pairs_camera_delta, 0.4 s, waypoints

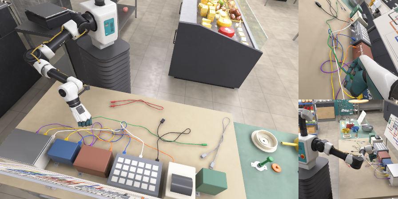R -368 139 932, -21 69 69, 77 55 -32, 0, tips 18 37 106, 19 54 108, 7 44 67, -10 42 60, -21 40 55. Base. Camera 910, 7 -65 -75

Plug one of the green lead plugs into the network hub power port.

position x=-41 y=+42 z=+8 rotation rx=+1.7 ry=-19.0 rz=-9.0 thumb thumb_x=+0 thumb_y=+3 thumb_z=-1 index index_x=+0 index_y=-3 index_z=-1 middle middle_x=+0 middle_y=+0 middle_z=+0 ring ring_x=+0 ring_y=+0 ring_z=+0 little little_x=+1 little_y=+0 little_z=+0
